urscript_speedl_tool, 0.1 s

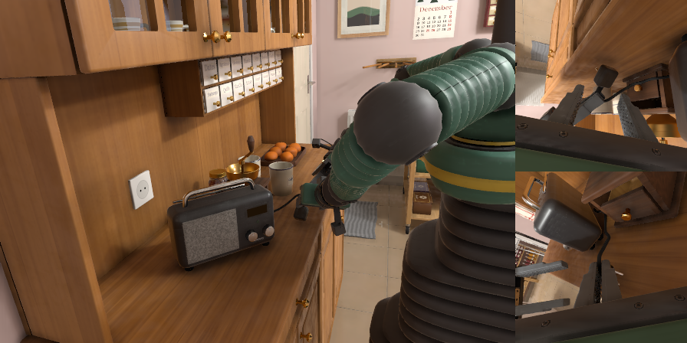R 108 427 965, -67 48 -56, -22 60 77, 5. L 116 411 877, -16 53 83, -98 -20 -6, 53. Base. Camera 1353, -2 33 94, 100 6 0

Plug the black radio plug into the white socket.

speedl(in_tool([0.004, -0.012, -0.008, 0.84, -0.14, -0.30]), a=5) # right
rq_move(255) # right
speedl(in_tool([0.000, 0.000, 0.000, 0.00, 0.00, 0.00]), a=5) # left
rq_move(132) # left
set_base([0.000, 0.000, 0.00])
